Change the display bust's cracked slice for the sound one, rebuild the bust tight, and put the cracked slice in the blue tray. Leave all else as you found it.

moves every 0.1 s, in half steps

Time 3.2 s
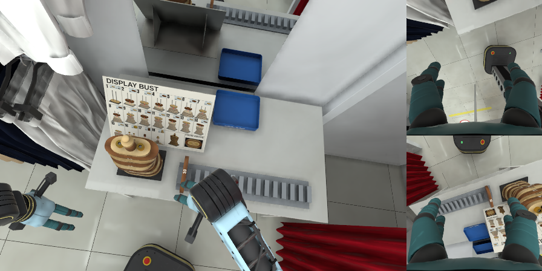C569 R517651260500600500410500544111t519434631i519566631m481566631r481434631e552628199 L415674256500600499590499456112t519566631i519434631m481434631r481566631e360652214

R502498497 L502498497
hold
L504500497500502500500
R500500496 L506500497499508497500
L513502498498512495500e505508507
L517502498498520492500e505514507
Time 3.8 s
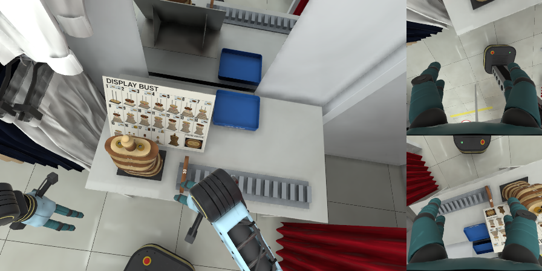C569 R517651260500600500410500544111t519434631i519566631m481566631r481434631e552628199 L416675256501600499589498454112t519566631i519434631m481434631r481566631e361652214

L525502500497526489500e510518515
L531504501498532487500e513518518
L538504501499538486500e517520523
L544502499498544483500e517520523
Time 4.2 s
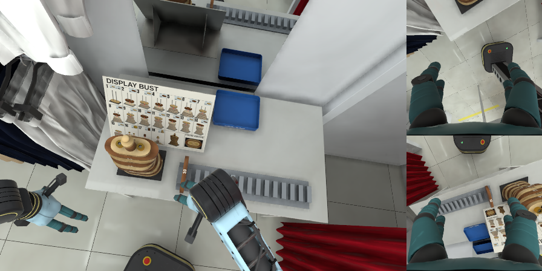C569 R517651260500600500410500544111t519434631i519566631m481566631r481434631e552628199 L421675256507600497580492440112t519566631i519434631m481434631r481566631e362655217

L551500499499550481500e524518531
L557498500500556479500e526520535
L564496499502562480500e531516543
L570492498503568481500e534512546
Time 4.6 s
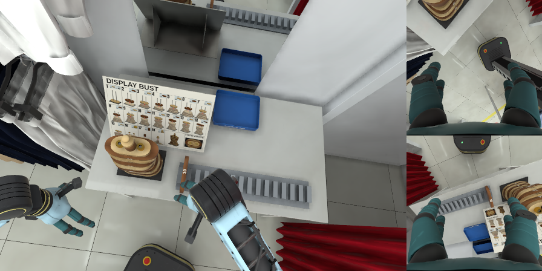C569 R517651260500600500410500544111t519434631i519566631m481566631r481434631e552628199 L429675257516598493557485419112t519566631i519434631m481434631r481566631e366658222

L573488497507572483500e536506550
L575484496510576483500
L575480493510578485500e542496553
L573478492511578488500e542486553
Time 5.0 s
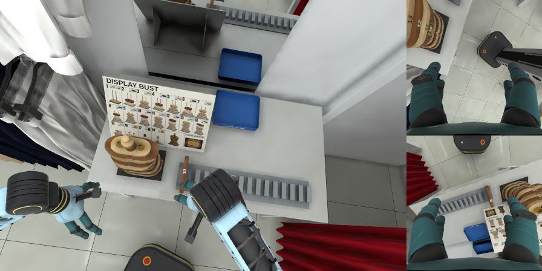C569 R517651260500600500410500544111t519434631i519566631m481566631r481434631e552628199 L441673256520597489518485403112t519566631i519434631m481434631r481566631e372658230

L568476492514578492500e542472553
L564476492515576494500e541462550
L557474493517574498500e535454544
L550474493516570500500e533446539
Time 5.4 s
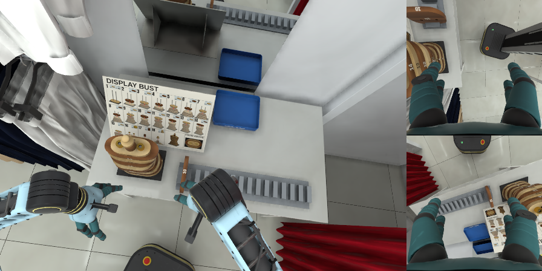C569 R517651260500600500410500544111t519434631i519566631m481566631r481434631e552628199 L452670256518598488476492403112t519566631i519434631m481434631r481566631e379653239

L540476495517566503500e530442533
L531478497515562506500e524442527
L523480499516556509500e522438522
Re501498498 L517480503515548510500e519440515
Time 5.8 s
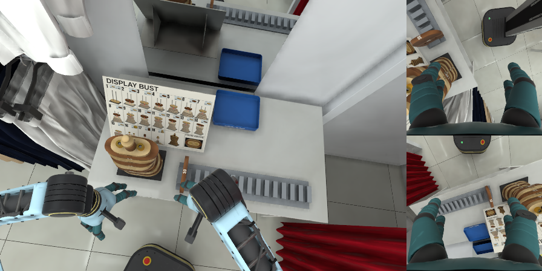C569 R517651260500600500410500544111t519434631i519566631m481566631r481434631e552628199 L457667255511599491443499418112t519566631i519434631m481434631r481566631e383644244

L511480504515542510500e513444510
L507482504513536510500e509450505
L502484505510530510500e508452502
L500486504509524509500e509458500
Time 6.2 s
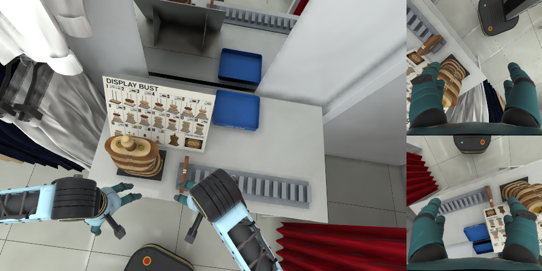C569 R517651260500600500410500544111t519434631i519566631m481566631r481434631e552627199 L458664257504600497426501432112t519566631i519434631m481434631r481566631e385635245

L498488503507518508500e504470500
L498490503504514505500e503480499
Le503486499
L500496500502506501500
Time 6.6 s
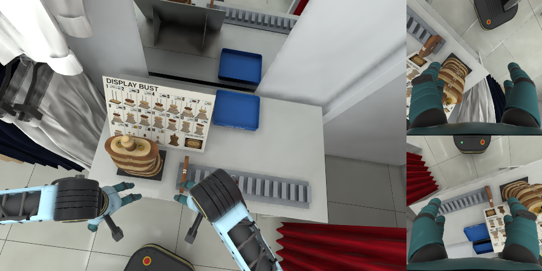C569 R517651260500600500410500544111t519434631i519566631m481566631r481434631e552627199 L458662258500600499421500439112t519566631i519434631m481434631r481566631e386631245

L501498498502502501500
hold
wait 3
L501498494
hold
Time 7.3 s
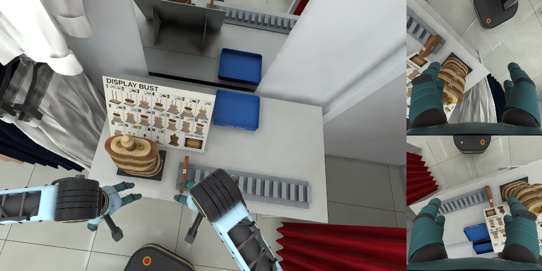C569 R517651260500600500410500544111t519434631i519566631m481566631r481434631e552627199 L458662258500600500420500440112t519566631i519434631m481434631r481566631e386630245

L501496494
hold
hold
hold
hold
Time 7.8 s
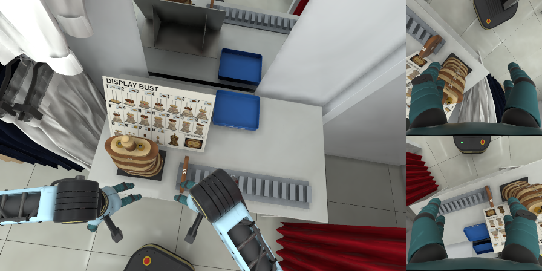C569 R517651260500600500410500544111t519434631i519566631m481566631r481434631e552627199 L458662258500600500420500440112t519566631i519434631m481434631r481566631e386630245

B502497503
B507492509
B512486516
B517480523
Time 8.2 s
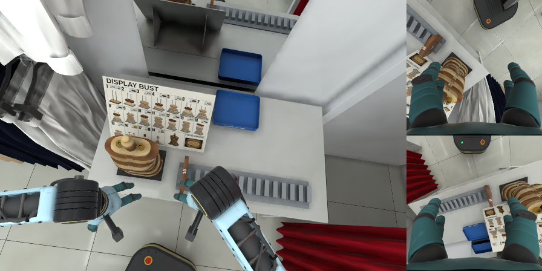C569 R517651262500600500409500541111t519434631i519566631m481566631r481434631e555627202 L458662258500600500422500438112t519566631i519434631m481434631r481566631e388630244

B522473530
B528468536
B532463542
B536459547
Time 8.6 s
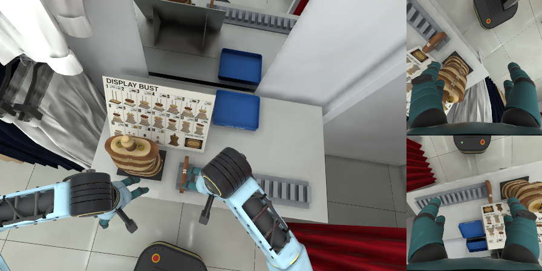C569 R523651271500600500405500532111t519434631i519566631m481566631r481434631e565627216 L464662261500600500428500430112t519566631i519434631m481434631r481566631e395630240

L501500498 B540455552
B543452556
B546450559
B548448561
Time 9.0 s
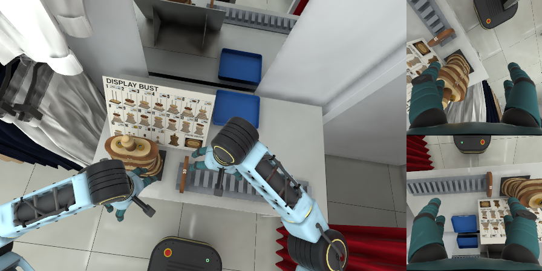C569 R527651286500600500401500516111t519434631i519566631m481566631r481434631e578627238 L471662267500600500441500420112t519566631i519434631m481434631r481566631e406630235

B549446563
B549445564
B549446563
B548447562
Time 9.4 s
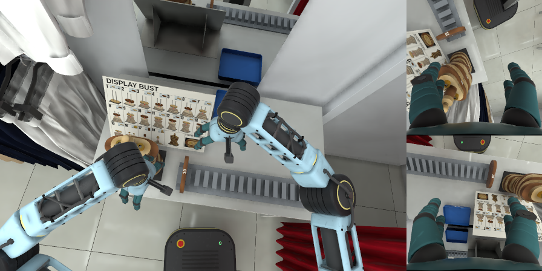C569 R529651305500600500400500498111t519434631i519566631m481566631r481434631e588627267 L478662275500600500456500410112t519566631i519434631m481434631r481566631e420630231

B547448560
B545450558
B542453555
B539457551
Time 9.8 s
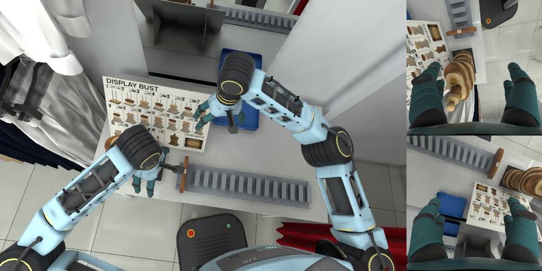C569 R529651322500600500402500481111t519434631i519566631m481566631r481434631e593627294 L483662284500600500472500404112t519566631i519434631m481434631r481566631e433630230

B535461546
B530465540
B526470534
B521475528
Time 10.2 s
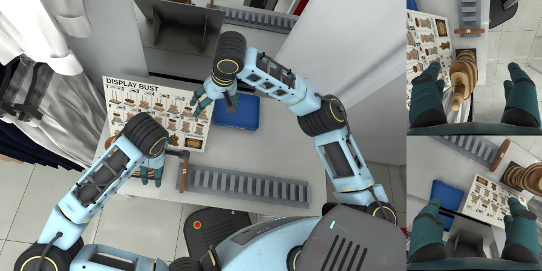C569 R526651334500600500405500469111t519434631i519566631m481566631r481434631e593627314 L485662291500600500484500401112t519566631i519434631m481434631r481566631e442630231

B516481521
B510487514
B505494507
hold
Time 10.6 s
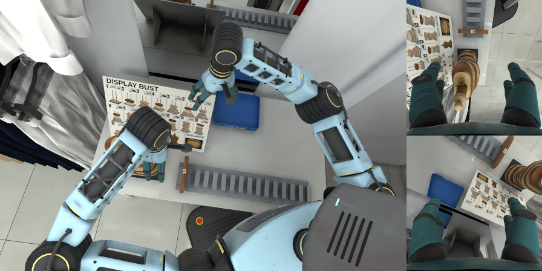C569 R525651338500600500407500464111t519434631i519566631m481566631r481434631e593627322 L486662293500600500489500401112t519566631i519434631m481434631r481566631e446630232

hold
hold
hold
hold
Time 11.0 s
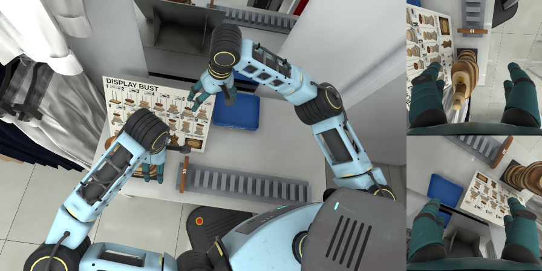C569 R524651337500600500407500464111t519434631i519566631m481566631r481434631e593627322 L485662293500600500489500401112t519566631i519434631m481434631r481566631e445630232

hold
hold
hold
R521480528500488525500e556494522 L476492523t500492500i500508500m500508500r500492500
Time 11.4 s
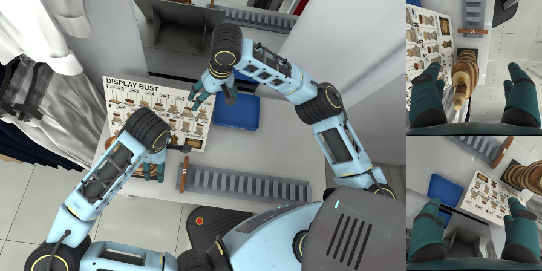C569 R524651338500600500407500465111t519434631i519566631m481566631r481434631e593627322 L485662293500600500489500401112t519566631i519434631m481434631r481566631e445630232

R540460559502474549500e607492539 L449488551500502500500t500488500i500512500m500512500r500488500
R558444585502466570500e642504545 L422486566t500489500i500512500m500512500r500488500
R567440594506462576500 L408486566t500489500i500511500m500511500r500489500
R564440595511462579500 L396488552501502503500t500489500i500511500m500511500r500489500
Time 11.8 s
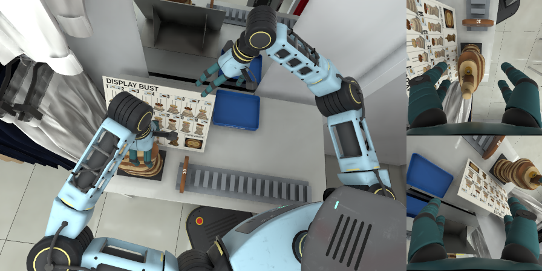C569 R530644349470595498418473450111t519434631i519566631m481566631r481434631e611628328 L475660302501600499488499401090t519553631i519447631m481447631r481553631e446630235

R560440593515464579500 L392490538t500499500i500501500m500501500r500499500
R559440592519466581500 L418494521t500488500i500520500m500520500r500480500
R558444589521470578500 L454496509t500496500i500504500m500504500r500496500
R545460566516480557500 Li500503499m500503499
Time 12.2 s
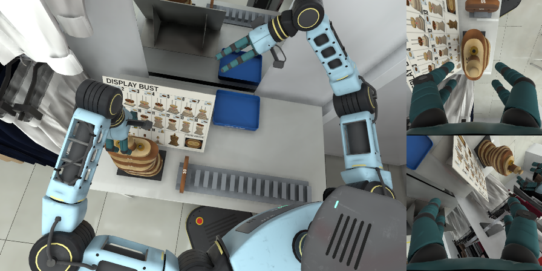C569 R538634363432573496448448433111t519434631i519566631m481566631r481434631e628637330 L461659307501600500487500401066t519542632i519460632m481460632r481540632e446631236

Li500497499m500497499r500503499
R513492514 L501498498
hold
hold
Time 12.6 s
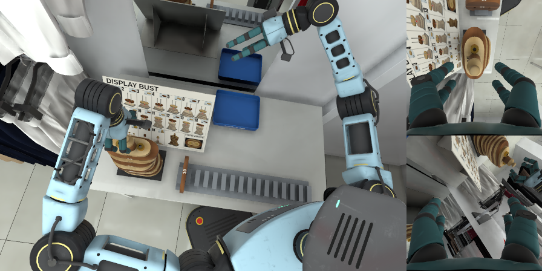C569 R542631369423563496458444428111t519434631i519566631m481566631r481434631e631640329 L461659307500600500487500401070t519543631i519457631m481457631r481543631e446631236

hold
hold
hold
hold
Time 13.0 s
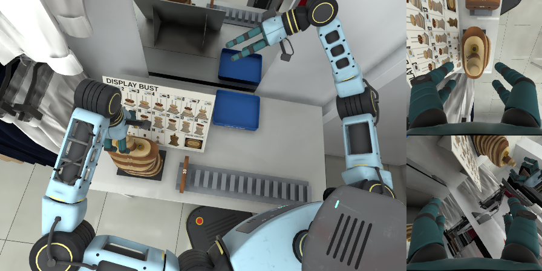C569 R542631369423564496458444429111t519434631i519566631m481566631r481434631e631640329 L460659307500600500487500401070t519543631i519457631m481457631r481543631e446631236

hold
R501498494
hold
R503498495
hold
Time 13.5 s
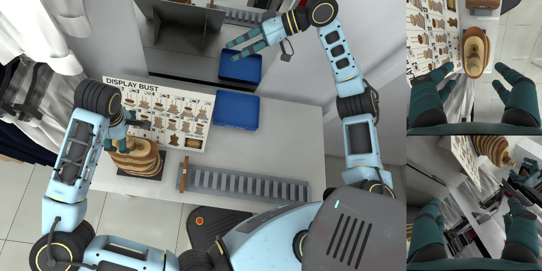C569 R541631368423564496458444428111t519434631i519566631m481566631r481434631e632640329 L460659307500600500487500401070t519543631i519457631m481457631r481543631e446631236

hold
L500534500t500497500i500506500m500506500r500494500
L498568499t500485498i500524497m500524497r500477497
L497598498t500494500i500510500m500510500r500490500
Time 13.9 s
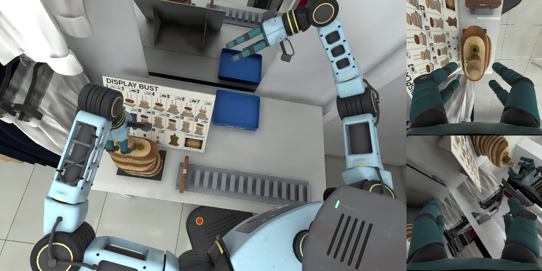C569 R542631368423564496458444429111t519434631i519566631m481566631r481434631e632640329 L460665307500600500487500401050t519535631i519469630m481469630r481532630e446632236

L497604496t500502500i500496500m500496500r500504500e493528480
L499588497r500511501
L502564497
L504536497
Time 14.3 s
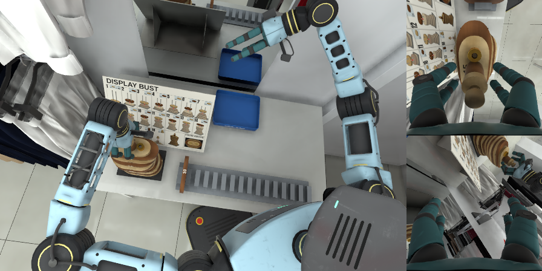C569 R541631368423564496458444429111t519434631i519566631m481566631r481434631e632640329 L460679307500600500487500401063t519540631i519461631m481461631r481539631e445636233

L504518497
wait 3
L501498498
hold
hold
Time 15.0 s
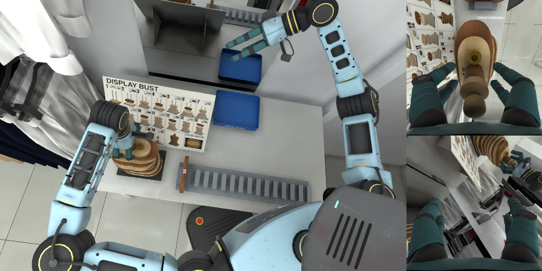C569 R541631368423564496458444429111t519434631i519566631m481566631r481434631e632640329 L460681307500600500487500401064t519540631i519460631m481460631r481540631e445637232

L501498498
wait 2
L501498498t500488500i500512500m500512500r500488500
hold
Lt500488500i500512500m500512500r500488500
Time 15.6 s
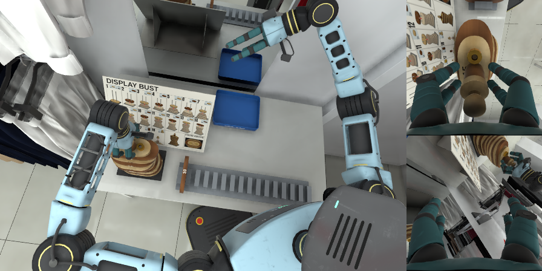C569 R541631368423564496458444429111t519434631i519566631m481566631r481434631e632640329 L460681307500600500487500401045t519530631i519469631m481469631r481531631e445637232

Lt500488500i500512500m500512500r500488500
Lt500488500i500512500m500512500r500488500
Lt500497499i500505499m500505499r500495499
Lt500489496i500516495m500516495r500483494
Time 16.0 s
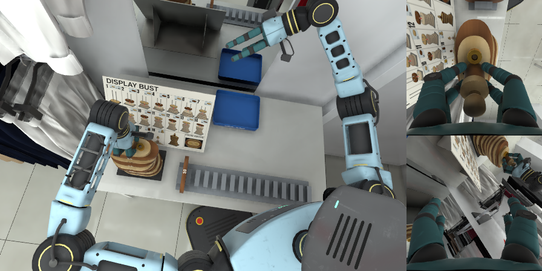C569 R541631368423564496458444429111t519434631i519566631m481566631r481434631e632640329 L460681307500600500487500401024t519520631i519480631m481480631r481520631e445637232

Lt500497499i500504499m500504499r500495499
Lt500489497i500515495m500515495r500485495
Lt500483493i500525488m500524488r500475488
Lt500479490i500530484m500530484r500470483
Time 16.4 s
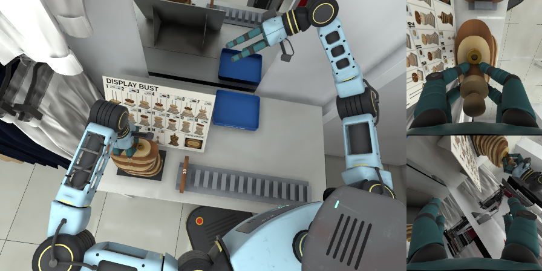C569 R541631368423564496458444429111t519434631i519566631m481566631r481434631e632640329 L460681307500600500487500401014t519515629i519485629m481485629r481515630e445637232

Lt500482491i500528485m500527485r500472484
Lt499484493i500525487m500524488r500475487
Lt499487495i500522489m500522489r500477488
Lt498489495i500521490m500521490r500478489
Lt498490496i500519491m500519491r500480491
Li500518492m500518492r500481491
Lt499491497i500517493m500517493r500482492
L501498498i500516493m500516493r500483493
L501494498t499492497
L501490498i500514494m500515494r500485493
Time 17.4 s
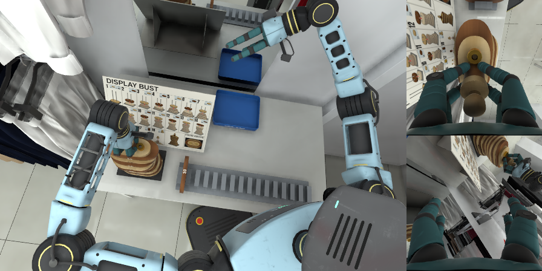C569 R541631368423564496458444429111t519434631i519566631m481566631r481434631e632640329 L459680307500600500487500401012t520513629i519485629m481485629r481515630e445637232

L501484498t498493497i500513495m500513495r500486494
L503480499t498494498i500512495m500512495r500487495
L503472499i500511495
L504472497t499495498i500511496m500511496r500488495
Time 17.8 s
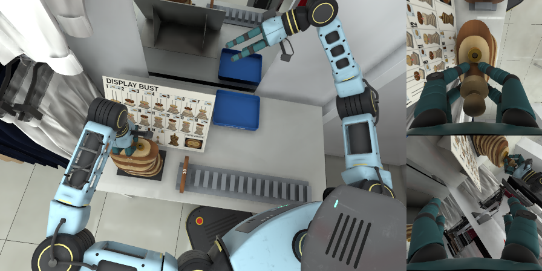C569 R541631368423564496458444428111t519434631i519566631m481566631r481434631e632640329 L459678307500600500487500401012t520513629i519485630m481485630r481515630e445636233

L502480497i500510496m500510496r500489496
Lt499495498
hold
hold
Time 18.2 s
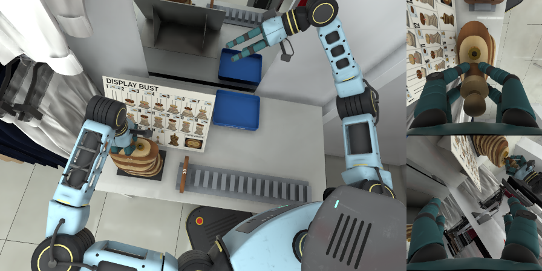C569 R541631368423564496458444429111t519434631i519566631m481566631r481434631e632640329 L459676307500600500487500401013t520514629i519485630m481485630r481516630e445636233

hold
L546494507
L590488516
L626484524
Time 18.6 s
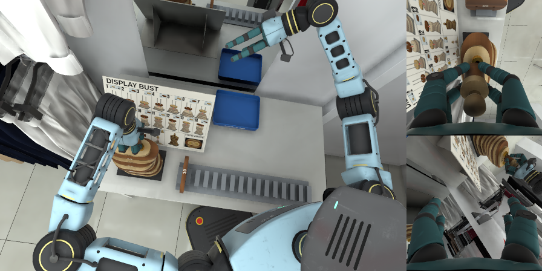C569 R541631368423564496458444428111t519434631i519566631m481566631r481434631e632640329 L467675309500600500487500401013t520514629i519485630m481485630r481516630e446635235

L639482527e523486570
L641484526e529482576
L642484524e536478579
L643484522501502498500
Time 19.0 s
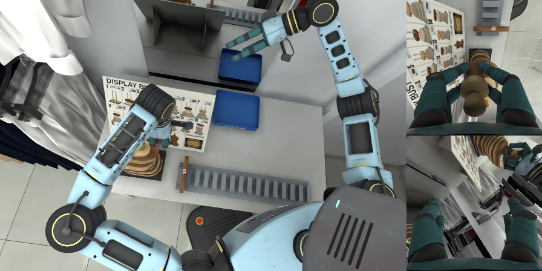C569 R542631368423564496458444429111t519434631i519566631m481566631r481434631e632640329 L489672313499600500487500401013t520514629i519485630m481485630r481516630e450633247

L642484524
L642484524
L641486526
L638500524
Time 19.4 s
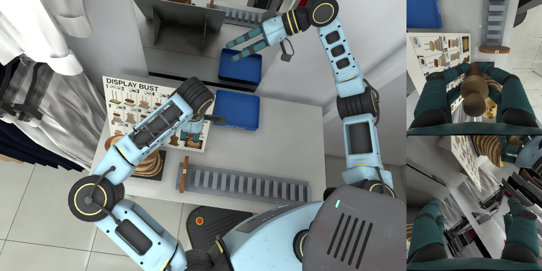C569 R542631368423564496458444429111t519434631i519566631m481566631r481434631e632640329 L512670318499600500487500401013t520514629i519485630m481485630r481516630e459630261

L627522523
L600560517e554516555
L572596510e538534539
L549622507e526550528
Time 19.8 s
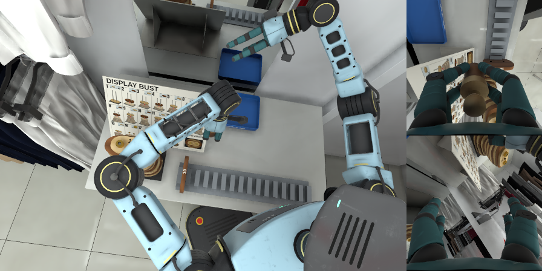C569 R542631368423564496458444429111t519434631i519566631m481566631r481434631e632640329 L528680321499600500487499401013t520514629i519485630m481485630r481516630e469631272

L539634503e521560523
Re495504502 L535638503e521560521
L535640503
L535640503
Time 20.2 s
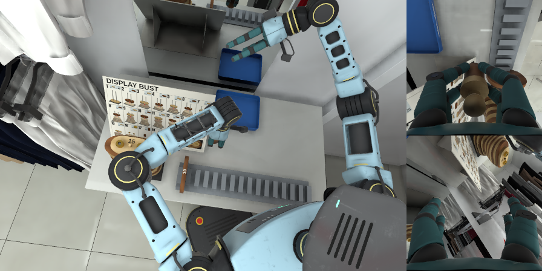C569 R542631368423564496458444429111t519434631i519566631m481566631r481434631e632640329 L534702322499600499487499401013t520514629i519485630m481484630r481516630e473640275

L535638503
L533638502
L533640502
L527640501e543566510
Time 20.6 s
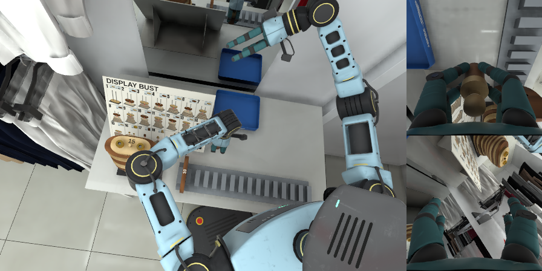C569 R542631368423564496458444429111t519434631i519566631m481566631r481434631e631641329 L539724323500600499487499401013t520514629i519485630m481484630r481516630e479652278

L521636500e541564504
L512608500e531548501
L505574498
L499548497
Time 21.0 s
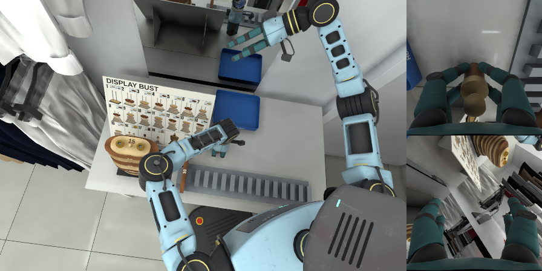C569 R542631368423564496458444429111t519434631i519566631m481566631r481434631e631640329 L542741323500600500487500401013t520514629i519485630m481484630r481516630e485660279

L497534498
L497522498
hold
hold
hold
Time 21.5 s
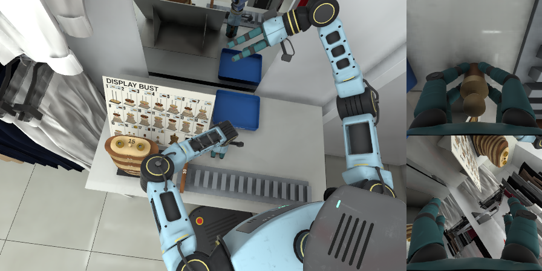C569 R542631368423564496458444429111t519434631i519566631m481566631r481434631e631640329 L542744323500600500487500401013t520514629i519485630m481485630r481515630e485662279

hold
Lt499497499i500508497m500509497r500491496
L499502497t499507501i500497500m500497500r500502500
Lt499518502i500484501m500484501r500516501
Lt499521501i500479501m500480501r500520501
Lt499517501i500480501m500481501r500520501
